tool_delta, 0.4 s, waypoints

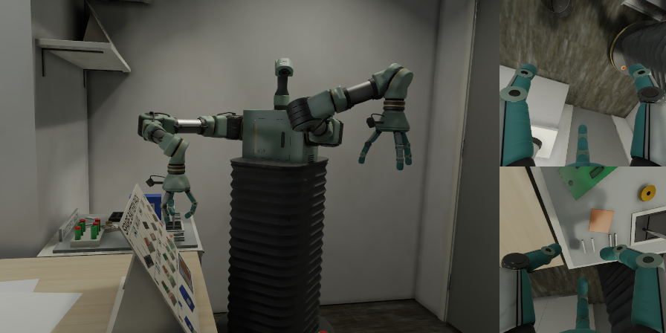R -242 367 1397, 0 100 0, 51 0 86, 63, tips 0 -44 146, 32 18 139, -32 18 139. L 416 137 1215, 0 100 0, -87 0 49, 142, tips 0 82 147, 71 -41 147, -71 -41 147. Base. Camera 470, 0 13 99, 100 -3 0

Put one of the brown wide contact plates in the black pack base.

R558506558500500454492t500509492i498499498m502499498 L500500500 B500500500
